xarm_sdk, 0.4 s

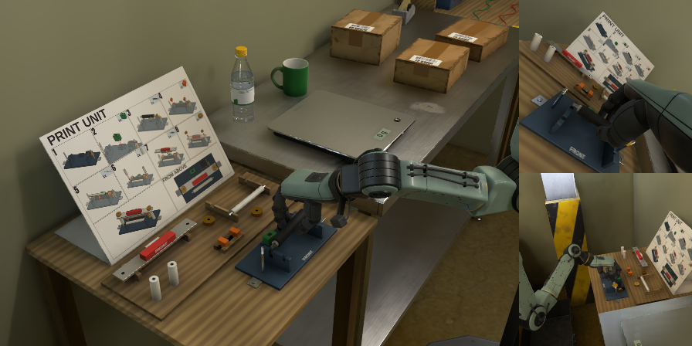R 550 -103 28, 12 -25 -96, 65 -71 26, 16, tips 19 37 148, 31 72 150, 8 73 150, -13 51 67. Base. Camera 815 840 813, -17 -81 -56, -98 22 -2
arm.set_servo_cartesian([549.7, -103.4, 27.7, 164.7, 4.4, 41.5])
arm.set_gripper_position(119)
arm.move_thumb(19.1, 37.3, 148.1)
arm.move_index(30.5, 72.3, 150.2)
arm.move_middle(7.7, 72.8, 149.5)
arm.move_ring(-13.4, 51.4, 66.9)
base.move(0.0, 0.0, 0.0)

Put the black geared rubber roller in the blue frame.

arm.set_servo_cartesian([549.7, -103.1, 25.9, 165.3, 3.6, 41.0])
arm.set_gripper_position(9)
arm.move_thumb(21.5, 59.4, 140.9)
arm.move_index(28.6, 59.4, 145.8)
arm.move_middle(7.2, 61.5, 144.6)
arm.move_ring(-13.4, 51.5, 66.8)
